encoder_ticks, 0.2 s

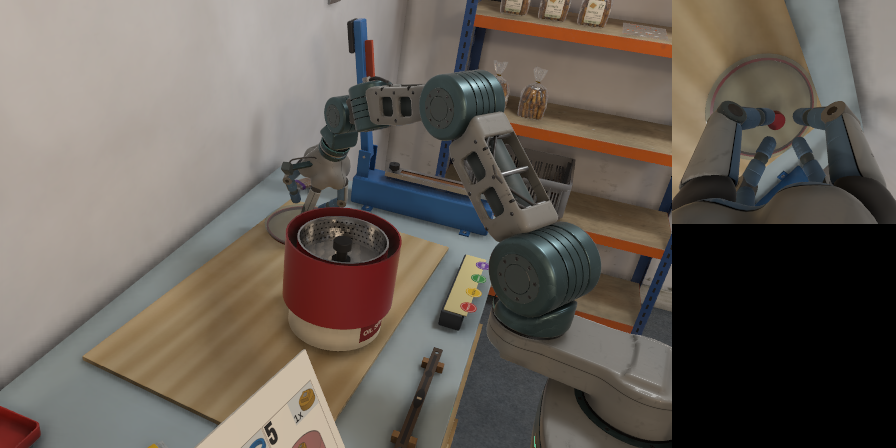R joints 9 25 43 76 1 37 45, 704 -350 76, 34 -23 -91, 14 -95 29, 41, tips 0 -30 157, 29 0 157, 0 30 157, -29 0 158. Torso joints 555. Base. Camera 272 756 695, 28 -83 -49, -93 -36 9
2148,2333,2533,2910,2054,2474,2559,41,0,-30,157,29,0,157,0,30,157,-29,0,158,555,0,0,2048

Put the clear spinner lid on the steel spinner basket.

2148,2336,2554,2920,2047,2444,2562,34,0,-26,157,25,0,157,0,26,157,-24,0,158,555,0,0,2048
